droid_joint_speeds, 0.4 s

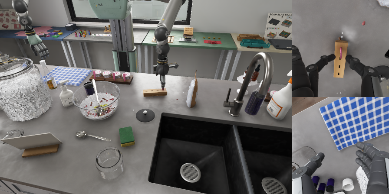R joints 109 69 -120 105 -76 3 53, 469 -423 1096, 0 0 -100, 30 95 0, 78, tips 0 -49 145, 23 46 147, 0 46 147, -23 47 147. L joints 93 56 -123 79 -62 7 -50, 532 465 989, -2 2 -100, 96 27 -1, 24, tips 0 22 145, 23 -100 132, 0 -20 147, -23 -101 130. Torso joints 925. Base. Camera 1440 570 1597, -77 -18 -62, -21 98 -3

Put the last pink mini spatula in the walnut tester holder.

[0.00, 0.00, 0.00, 0.00, 0.00, 0.00, 0.00, 0.38, 0.000, 0.000, 0.000, 0.000, 0.000, 0.000, 0.000, 0.000, 0.000, 0.000, 0.000, 0.000, -0.04, 0.00, 0.00, -0.02, 0.05, 0.00, -0.01, 0.92, 0.000, -0.014, 0.000, 0.000, 0.000, 0.000, 0.000, 0.014, 0.000, 0.000, 0.000, 0.000, 0.000, 0.000, 0.000, 0.000]
